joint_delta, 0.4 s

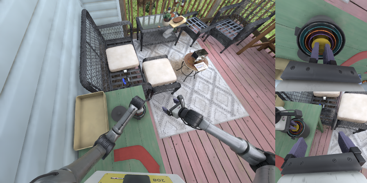R joints 11 60 -47 129 -155 42 29, 400 -217 244, 59 44 -68, 60 -80 0, 94. L joints 11 -3 -36 93 4 -104 151, 395 6 116, -1 1 -100, -91 -42 0, 16. Torso joints 548. Base. Camera 219 2 874, 40 1 -92, 4 -100 0

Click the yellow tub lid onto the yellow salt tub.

R500500500501500501500500 L499507493461510547500484 B500500500
